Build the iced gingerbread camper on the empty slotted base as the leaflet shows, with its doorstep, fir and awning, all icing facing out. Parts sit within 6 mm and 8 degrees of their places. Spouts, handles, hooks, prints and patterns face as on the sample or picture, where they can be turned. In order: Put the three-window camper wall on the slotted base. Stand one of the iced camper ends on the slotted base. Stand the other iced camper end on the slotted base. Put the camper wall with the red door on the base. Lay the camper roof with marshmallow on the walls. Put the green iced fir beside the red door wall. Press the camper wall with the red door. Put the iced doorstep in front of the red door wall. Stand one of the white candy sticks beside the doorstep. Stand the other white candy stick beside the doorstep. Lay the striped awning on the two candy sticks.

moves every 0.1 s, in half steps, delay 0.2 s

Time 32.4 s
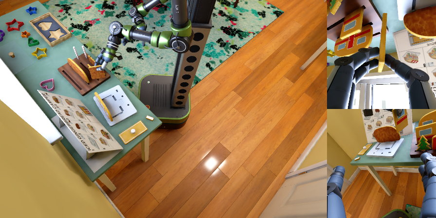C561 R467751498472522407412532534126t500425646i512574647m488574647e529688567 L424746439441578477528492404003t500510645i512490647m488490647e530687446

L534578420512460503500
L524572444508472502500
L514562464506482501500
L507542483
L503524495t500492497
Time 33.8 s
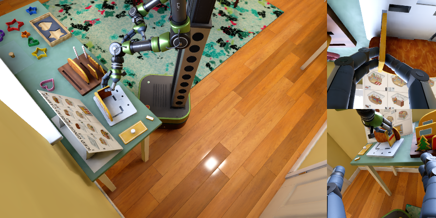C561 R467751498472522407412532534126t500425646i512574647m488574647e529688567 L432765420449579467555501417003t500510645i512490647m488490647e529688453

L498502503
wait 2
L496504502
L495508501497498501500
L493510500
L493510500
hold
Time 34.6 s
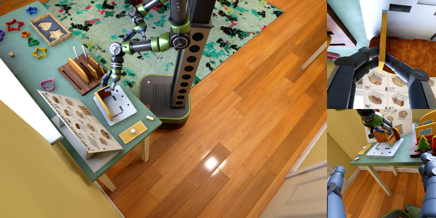C561 R467751498472522407412532534126t500425646i512574647m488574647e529688567 L432765420449579466555501417003t500510645i512490647m488490647e529688453

hold
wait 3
L499506502
hold
L499508502
L496508502
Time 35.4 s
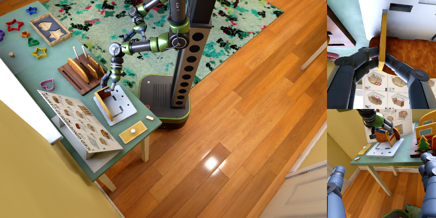C561 R467751498472522407412532534126t500425646i512574647m488574647e529688567 L431766420449579466556500417003t500510645i512490647m488490647e527688453

L496510502
L496512502
L498514503
L499514502
L498502503
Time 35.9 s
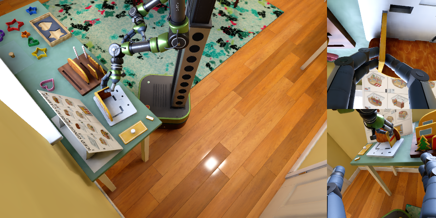C561 R467751498472522407412532534126t500425646i512574647m488574647e529688567 L431767420449579466556500417003t500510645i512490647m488490647e527688453

hold
hold
hold
hold
hold
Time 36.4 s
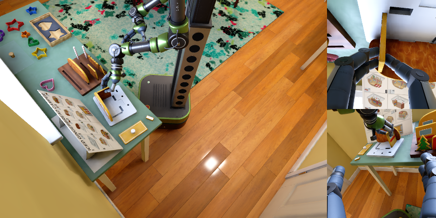C561 R467751498472522407412532534126t500425646i512574647m488574647e529688567 L431768420449579466556500417003t500510645i512490646m488490647e526688453

hold
L499502502
hold
L500504500
L500504500
hold
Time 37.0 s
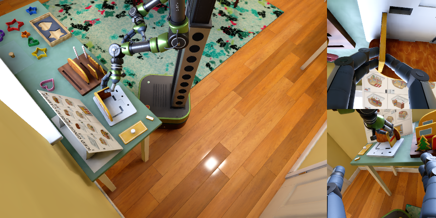C561 R467751498472522407412532534126t500425646i512574647m488574647e529688567 L431768420449579466556500417003t500510645i512490646m488490647e527688453

L500506500
L499508502
L498512503
hold
L498508503
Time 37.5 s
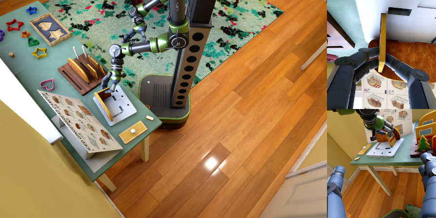C561 R467751498472522407412532534126t500425646i512574647m488574647e529688567 L432768420449579466556500417003t500510645i512490647m488490647e527688453

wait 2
Lt500495498i500506497m500507497
Lt500499500i500502500m500502500
Lt500501500i500499500m500499500
Lt500502500i500497500m500497500
Lt500503500i500496500m500496500
Lt500505500i500494500m500494500
Lt500508500i500493500m500492500
